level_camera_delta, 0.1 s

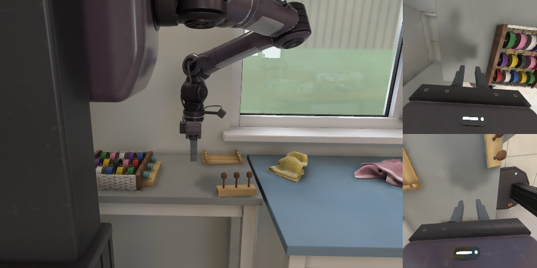R -20 313 865, 0 100 1, -1 1 -100, 29. L -481 265 922, 0 100 0, 100 0 -1, 24. Camera 411, 0 27 96, 100 -1 0

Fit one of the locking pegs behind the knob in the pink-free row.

R542493467499500500500 L500500500
